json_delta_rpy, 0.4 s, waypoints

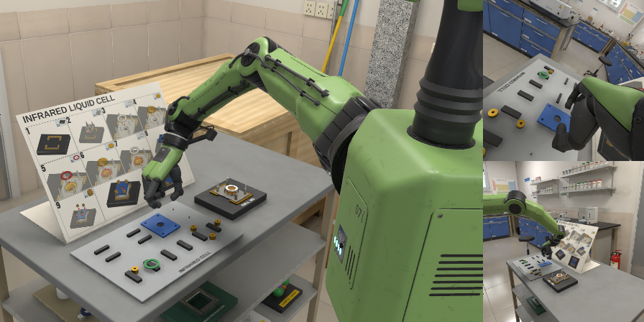R 359 -556 60, -10 11 -99, 69 73 1, 20, tips 17 23 106, 17 71 108, 6 43 74, -10 40 66. Base. Camera 320 457 658, -12 -90 -42, -99 10 7

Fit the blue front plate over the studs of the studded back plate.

{"arm": {"position": {"x": -0.1, "y": -0.9, "z": -21.8}, "rotation": {"roll": -3.4, "pitch": -0.8, "yaw": -0.5}, "grip": 0.13, "thumb": {"thumb_x": 0.5, "thumb_y": 4.5, "thumb_z": 0.0}, "index": {"index_x": 0.8, "index_y": -6.6, "index_z": 0.1}, "middle": {"middle_x": 0.0, "middle_y": 0.3, "middle_z": -0.4}, "ring": {"ring_x": 0.0, "ring_y": 0.2, "ring_z": -0.6}}}
